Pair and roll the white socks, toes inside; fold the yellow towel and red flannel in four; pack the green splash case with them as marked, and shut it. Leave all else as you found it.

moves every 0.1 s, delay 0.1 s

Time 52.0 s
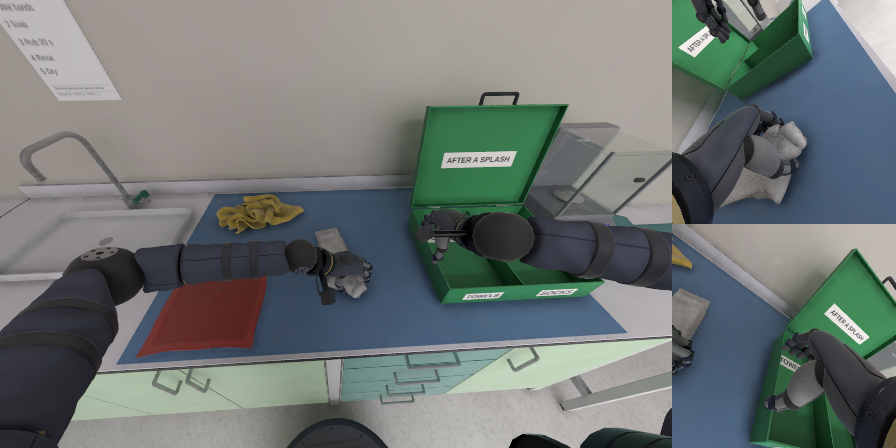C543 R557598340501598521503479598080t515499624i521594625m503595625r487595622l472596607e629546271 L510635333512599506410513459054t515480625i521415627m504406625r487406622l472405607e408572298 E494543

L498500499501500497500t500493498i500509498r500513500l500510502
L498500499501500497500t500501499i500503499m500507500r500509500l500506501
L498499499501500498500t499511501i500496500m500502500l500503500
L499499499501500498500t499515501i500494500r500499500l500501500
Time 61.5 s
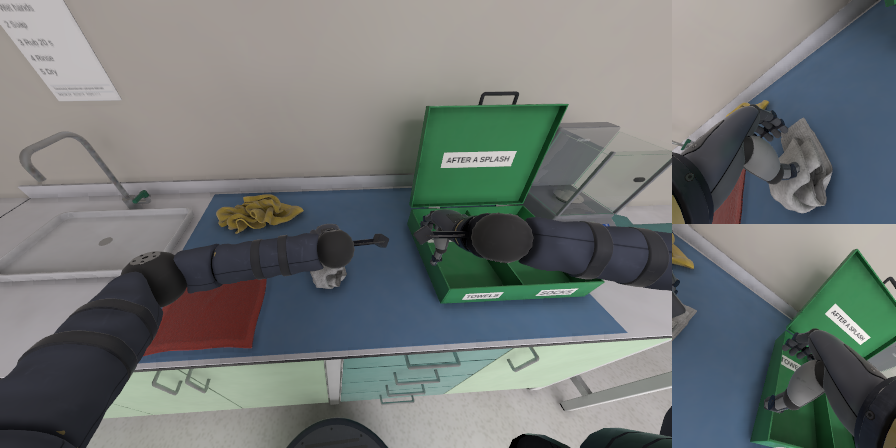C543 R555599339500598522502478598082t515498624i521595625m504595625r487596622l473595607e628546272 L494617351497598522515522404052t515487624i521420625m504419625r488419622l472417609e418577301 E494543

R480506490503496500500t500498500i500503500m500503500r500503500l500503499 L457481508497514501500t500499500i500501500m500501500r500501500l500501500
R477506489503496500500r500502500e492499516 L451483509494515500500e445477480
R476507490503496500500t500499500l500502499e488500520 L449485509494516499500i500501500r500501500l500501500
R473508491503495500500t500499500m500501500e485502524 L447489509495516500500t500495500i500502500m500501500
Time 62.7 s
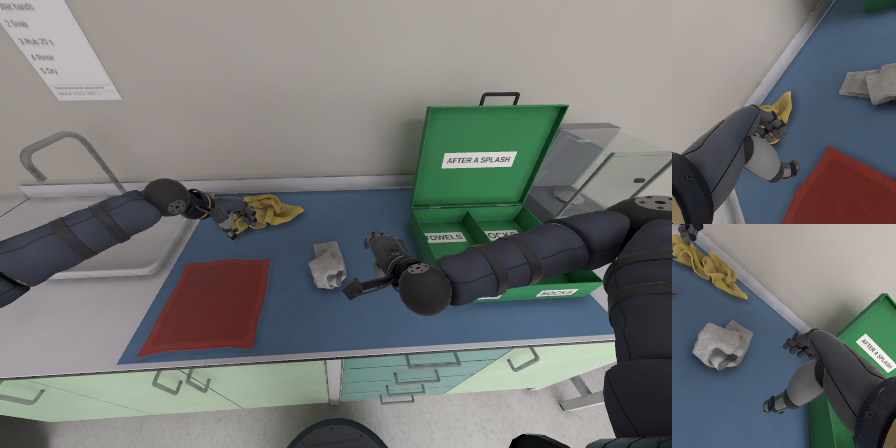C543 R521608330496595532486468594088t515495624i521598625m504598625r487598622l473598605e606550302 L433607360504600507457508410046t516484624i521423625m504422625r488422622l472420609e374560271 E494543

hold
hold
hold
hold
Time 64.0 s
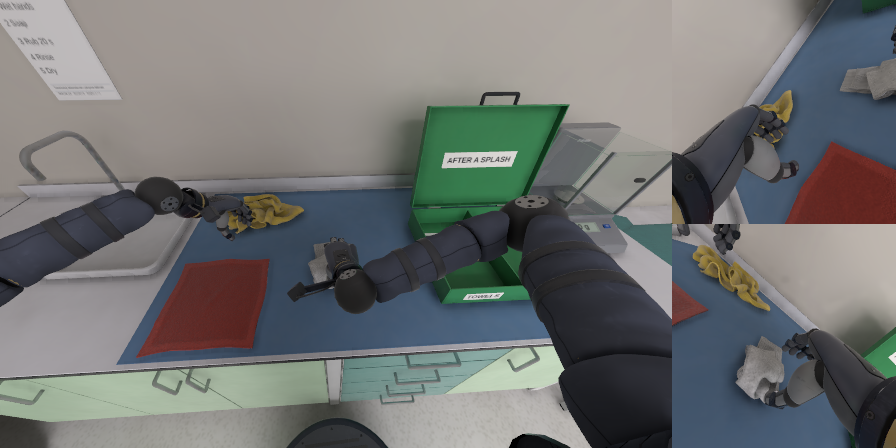C543 R495621338494594533484466593072t515506626i521592626m504595625r487595622l473596607e580560315 L431607361504600507455508411046t515483624i521423625m504423625r488422622l472420609e373560270 E494543

R490526502t500492499i500503499m499500500
R497519500m499500500
R500511500m500501500
R501506500t500498500i500499500m501500500r500496500
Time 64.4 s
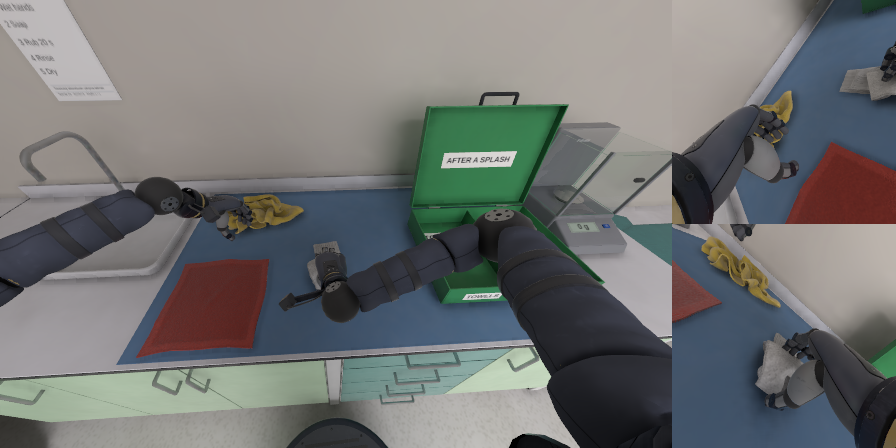C543 R490632339494594534483466593078t515501625i521594625m503594625r487595622l473596607e572567316 L431607361504600507455508411046t515483624i521423625m504423625r488422622l472420609e373560270 E494543

Rt500505500i500497500m501498500r500493500l500494502
Rt500511501i500494501m500497500
R501502500501500500500t501518500i500491501m500495500l500496502
R500501500502500500500t501516500i500491501m500495500r500497500l500498501
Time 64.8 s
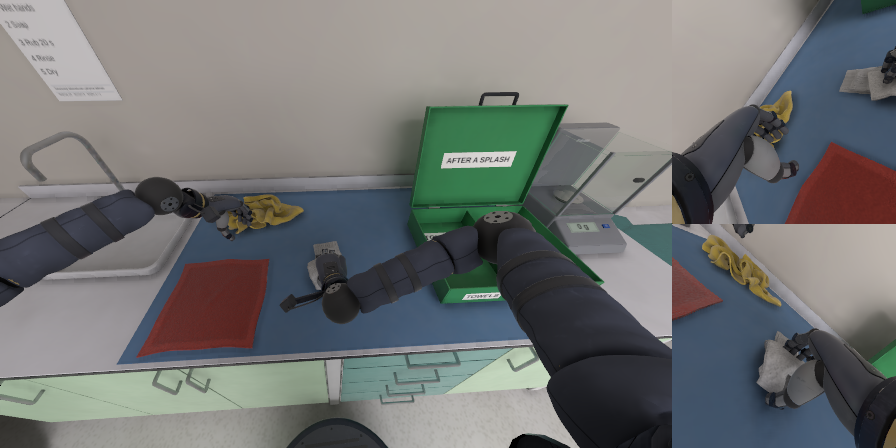C543 R490633339494594534484466593069t515507625i521589626m504592625r487589622l473590608e572568316 L431607361504600507455508411046t515483624i521423625m504423625r488422622l472420609e373560270 E494543

R500500499t501517498i500490499m500493499r500496500l500496501
R500500498501500500500t500515497i500489498m500490499r500492500l500492500
R501501499502500501500t500510497i500490498m500489499r500489500l500489500
Rt500504499i500493499m500491500r500489500l499492500
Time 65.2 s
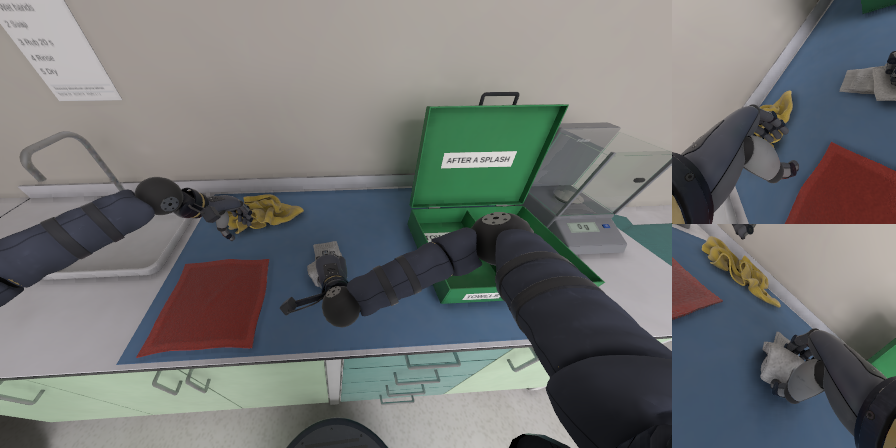C543 R490633339494593536484464592037t516527623i521576625m504582624r487582622l473583609e572569315 L431607361504600507455508411046t515483624i521423625m504423625r488422622l472420609e373560270 E494543

R501501500502500500500t500496500i500499500m500497500r500495500l500496500
R500500499502500500500t499490502i500504501m500501501r500501500l500501500
R499500498503500501500t499487502i500507501m500503501r500505500l500504500
R500501498503500501500t499492501i500503500m500500501r500502500l500502500
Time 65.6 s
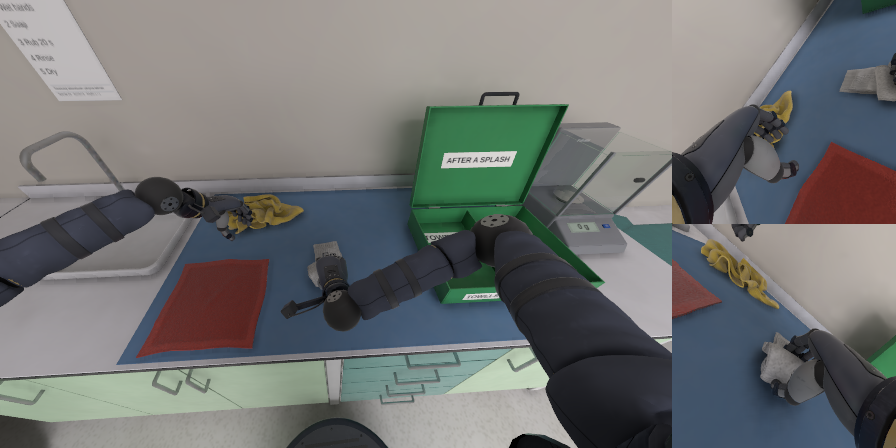C543 R490633338493592539484460590042t515520624i521577625m504578625r487577622l472580609e571571315 L431607361504600507455508411046t515483624i521423625m504423625r488422622l472420609e373560270 E494543

R501501499504500501500
R501501499504500500500t500502500i500496500m500496500r500496500l500497500
R500501499504500500500t500508499i500497500m500499499r500495500l500495500e496501501
R500502499504500501500t501517498i500493500m500497499r500495500l500495500e497501501
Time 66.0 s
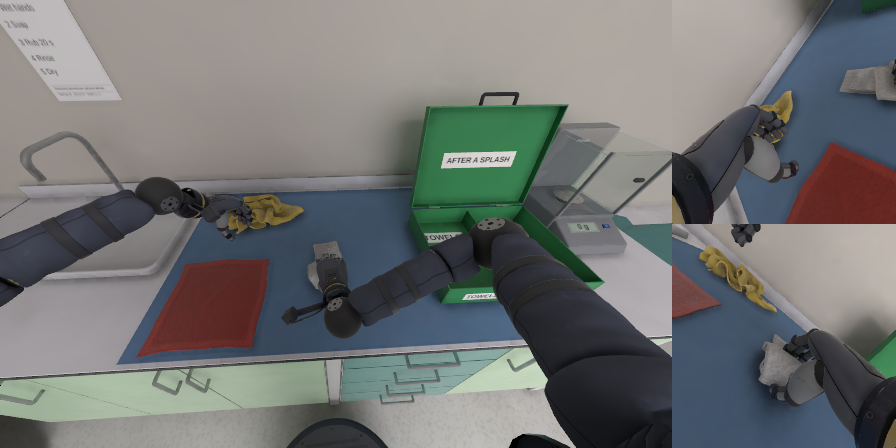C543 R490633338492590544484456588043t516518624i521576625m504576625r487576622l472579609e571572315 L431607361504600507455508411046t515483624i521423625m504423625r488422622l472420609e373560270 E494543

R500501500504500501500t501522495i500490499m500495499r500496500l500496500
R500501499504500501500t501518495i500490498m500494499r500496500l500496500
R500501499505500501500t501513496i500491498m500493499r500495500l500495500
R501502498506500501500i500493498m500494499r500495500l500495500
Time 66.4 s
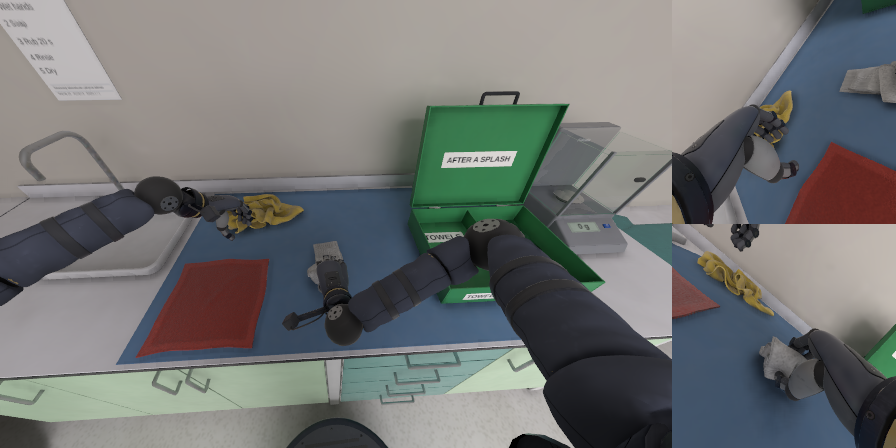C543 R490633338491586550485449585014t516539620i521566624m504570624r487570622l472572609e570573315 L431606361504600507455508411046t515483624i521423625m504423625r488422622l472420609e373560270 E494543

R501502498506500501500t500507499r500496500l500496500
R500501499506500501500t500507498i499493499m500496500r500496500l501497500
R500502499506500501500t500508498m500496500l501497500
R501502498507500501500i499492498m500495499r500497500l500497500
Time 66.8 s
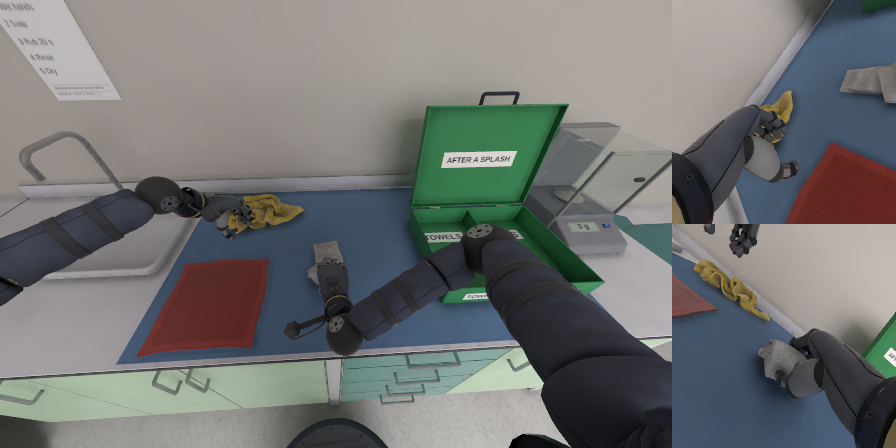C543 R490634338490581557486442580011t516540621i521566624m504567624r487566622l472568609e569575314 L431606361504600507455508411046t515483624i521423625m504423625r488422622l472420609e373560270 E494543

R500501498507500501500t501509497i500491498m500495499r500496500l500497500
R500502499506500501500t501509497e499509497
R500502499504500501500m500495499e503511495
Rt501510496i500490497r500497499l500499500e504510495
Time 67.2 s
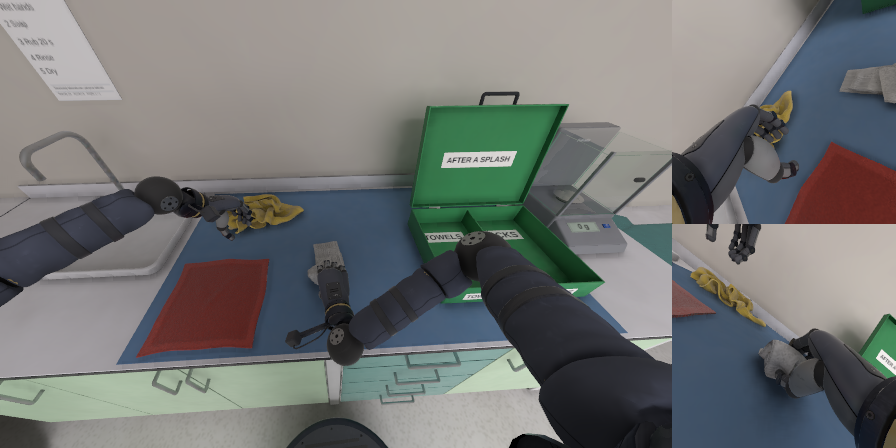C543 R490634337488575565486434574010t517541621i521565625m504566625r487564622l473564609e567579313 L431607361504600507455508411046t515483624i521423625m504423625r488422622l472420609e373560270 E494543

R501501500501500500500l500499500
Rm500495498l500499500
hold
hold
hold
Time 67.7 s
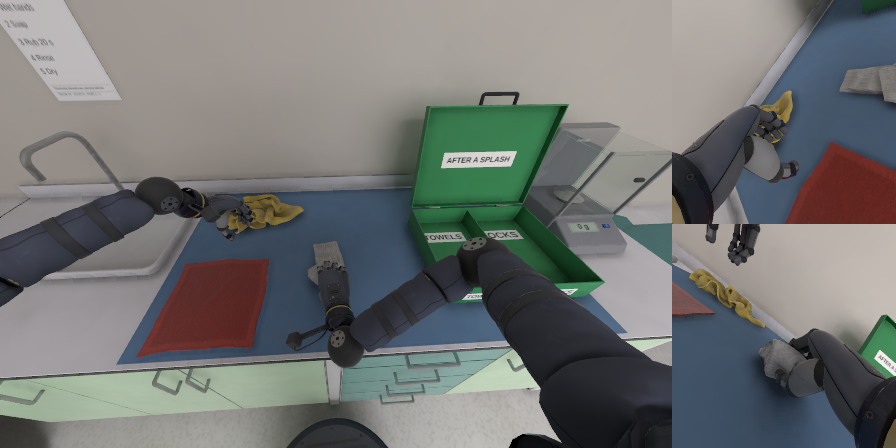C543 R491635337488575566487433573009t517541621i521565625m504565625r487563622l472563609e569581312 L431607361504600507455508411046t515483624i521423625m504423625r488422622l472420609e373560270 E494543

R500500500i499489497e505507496
Re514521487
Rl500499500e519531480
Rt500510496e519533476
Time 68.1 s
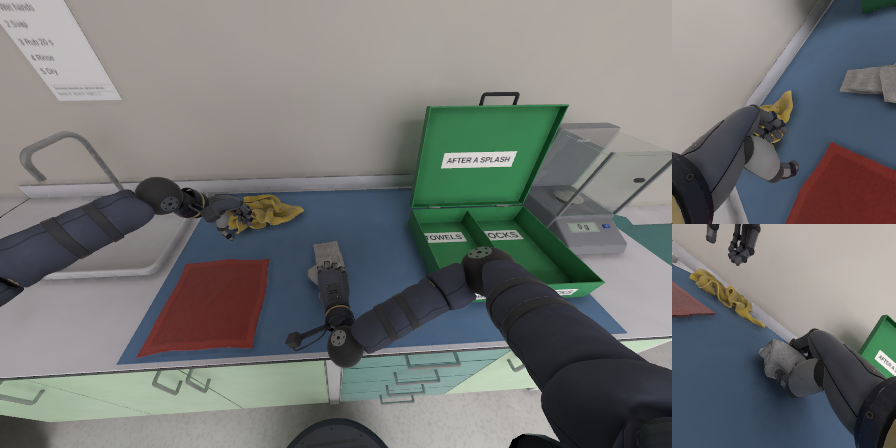C543 R490635337488575565487434574009t517541621i521565625m504565625r487563622l472563609e571586310 L431607361504600507455508411046t515483624i521423625m504423625r488422622l472420609e373560270 E494543

Re517533473
Re514533471
Re511532470
Re508530469
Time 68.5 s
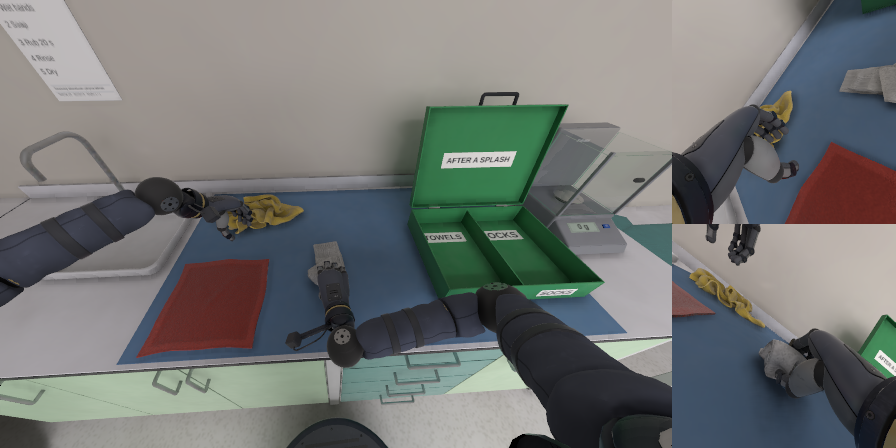C543 R490635337488575565487434574009t516541621i521565625m504565625r487563622l472562609e580603295 L431607361504600507455508411046t515483624i521423625m504423625r488422622l472420609e373560270 E494543

Re506529467
Re503529465
Re500528464
Re497526463
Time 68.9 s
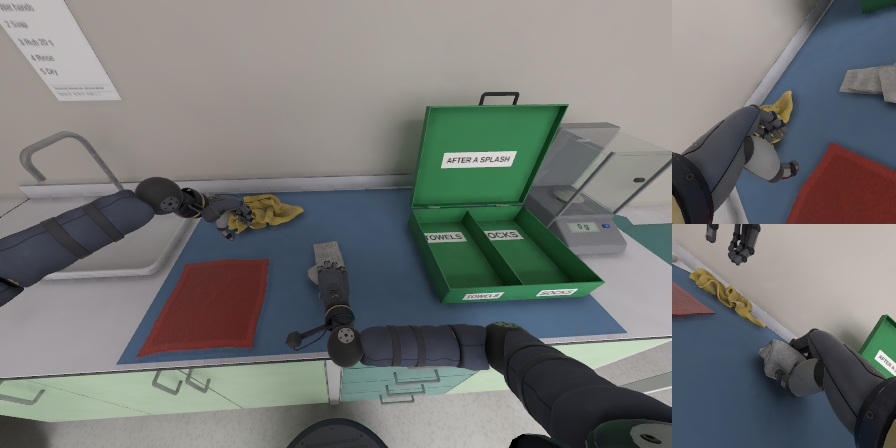C543 R490634337488575565487434574009t516541621i521565625m504565625r487563622l472562609e581612285 L431607361504600507455508411046t515483624i521423625m504423625r488422622l472420609e373560270 E494543

Re494524461
Re491523460
Re487521459
Re484519459
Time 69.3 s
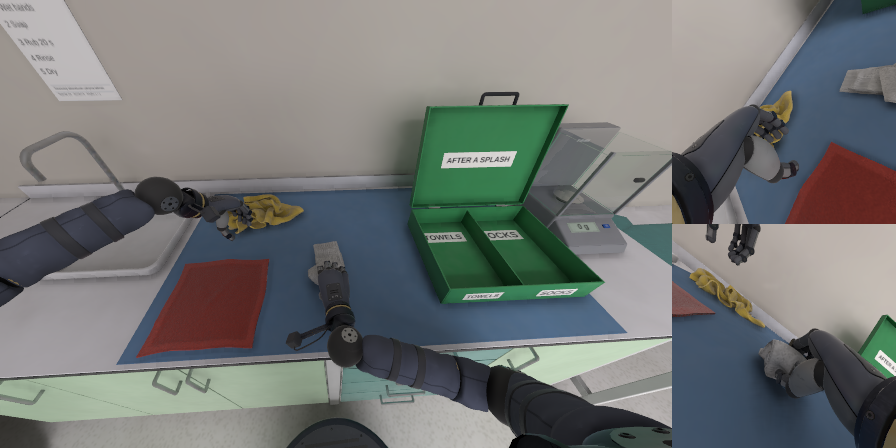C543 R490635337488575565486434574009t516541621i521565625m504565625r487563622l472562609e577625264 L431607361504600507455508411046t515483624i521423625m504423625r488422622l472420609e373560270 E494543

Re481517458
Re477515458
Re474512458
R503500499499498500500e487506471
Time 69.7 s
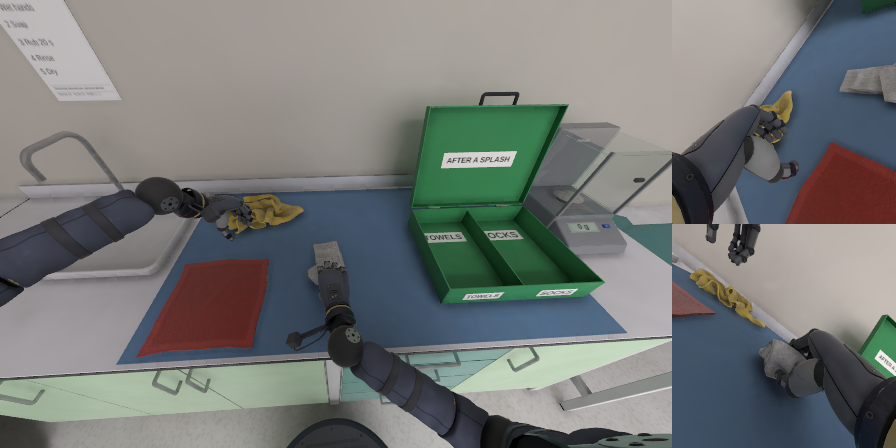C543 R491635337488575565486434574009t516541621i521565625m504565625r487563622l472562609e570630250 L431607361504600507455508411046t515483624i521423625m504423625r488422622l472420609e373560270 E494543

R509500498497494499500e510499492
R518498497495488498500e537491510
R527496496492482497500e560480524
R533496494490478496500t500511496r501498500
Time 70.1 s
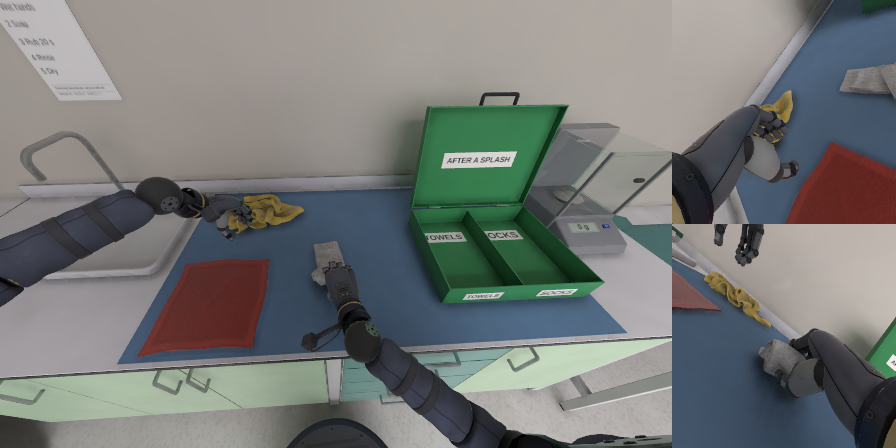C543 R496634336482579559475438575009t517541621i521565625m504565625r487563622l472562609e575630246 L431607361504600507455508411046t515483624i521423625m504423625r488422622l472420609e373560270 E494543

R535495493489476495500t500511496
R536495491490478495500m500495499
R539497490492481496500r500498499
R541498489495484497500
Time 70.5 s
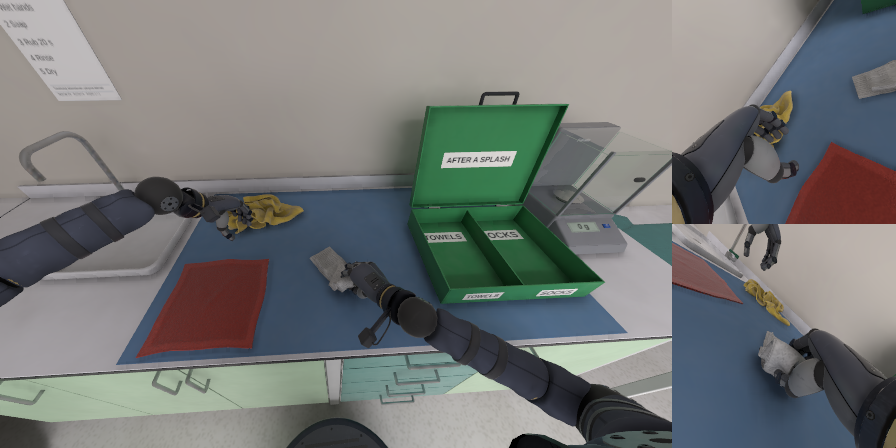C543 R510633332472588539447452570009t518540622i521564625m504564625r488562622l472562609e605611258 L431607361504600507455508411046t515483624i521423625m504423625r488422622l472420609e373560270 E494543

R543499488497485498500t499512495i500489497l500499500
R543500488497486498500m501496498r500498500
R543500489497487498500
R535499492497489497500t499513495
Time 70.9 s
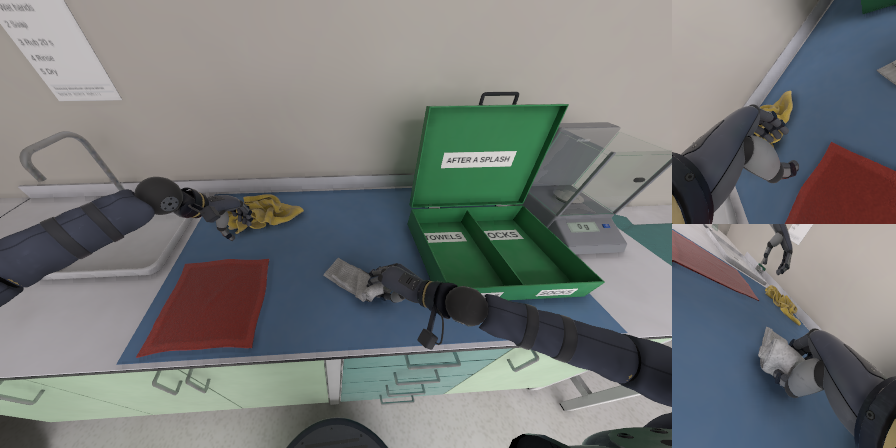C543 R529633326468590528431457558009t519540622i521564625m504563625r487561622l472561609e626584259 L430607361504600507455508411046t515483624i521423625m504423625r488422622l472420609e373560270 E494543

R524496495496493496500m500496499
R516495497496495494500
R512493498494495492500
R503487501490496486500e496487516
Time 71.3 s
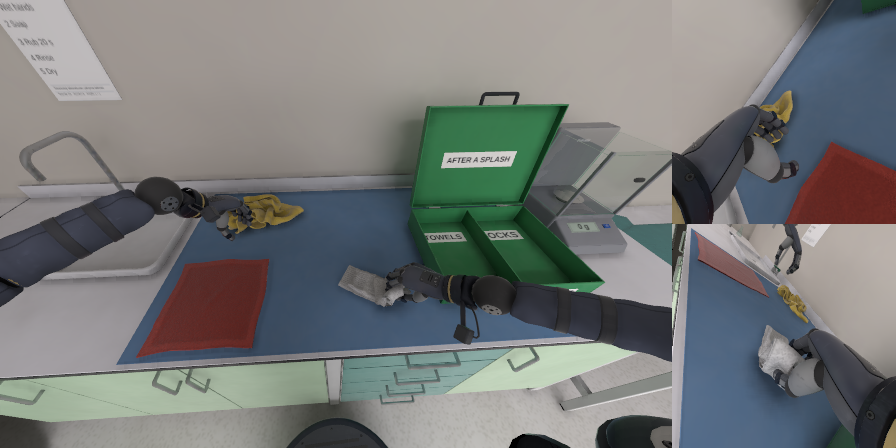C543 R539631324472594520422465552008t519540622i521563625m504562625r487560622l472561609e632564260 L431607361504600507455508411046t515483624i521423625m504423625r488422622l472420609e373560270 E494543

R492482505485496479500e488497533
R485483509483497474500t498514495m500496499e478504550
R482486511483498472500r500499500l500499500e466504562
R482490512483499471500i500489497r500498500e455499567
